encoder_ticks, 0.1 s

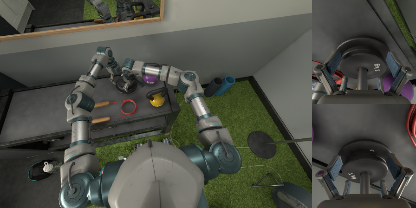R joints 89 5 -88 70 -100 81 -160, 574 69 883, 12 12 -99, -71 70 -1, 94. L joints 86 14 -76 43 84 -95 -106, 647 142 881, -12 -12 -99, 71 -70 -1, 96. Torso joints 310. Base. Head -12 66. Camera 93 -10 1589, 39 -8 -92, -20 -98 0
3057,2104,1051,2841,916,2965,223,94,3025,2207,1189,2536,3007,964,837,96,310,0,0,2048,1916,2799

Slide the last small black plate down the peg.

3059,2117,1050,2866,912,2965,238,96,3030,2197,1191,2504,3009,962,812,96,310,0,0,2048,1916,2799
